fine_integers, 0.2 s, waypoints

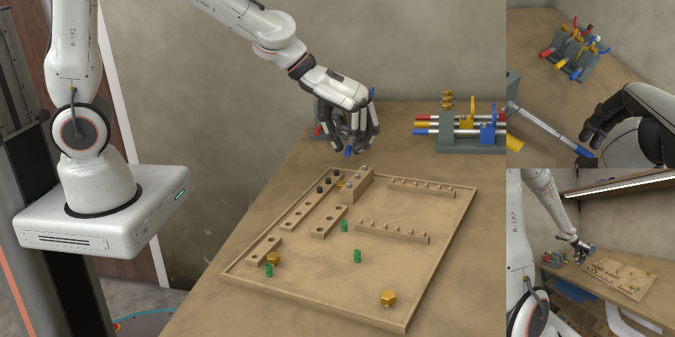R 555 247 53, 0 3 -100, 100 6 0, 20, tips 22 45 177, 34 87 178, 9 87 178, -14 57 94, -30 55 85. Base. Camera 798 -847 541, -36 83 -42, 93 34 -13
55519,24739,5250,-21397,-22678,-348,2023,2162,4546,17661,3376,8668,17784,908,8729,17777,-1433,5675,9402,-3020,5513,8451,0,0,0

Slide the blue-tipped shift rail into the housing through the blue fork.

55403,24669,4272,-21477,-22622,-365,2012,2177,4489,17658,3377,8715,17785,931,8746,17780,-1444,5752,9333,-2982,5517,8438,-18,-23,0
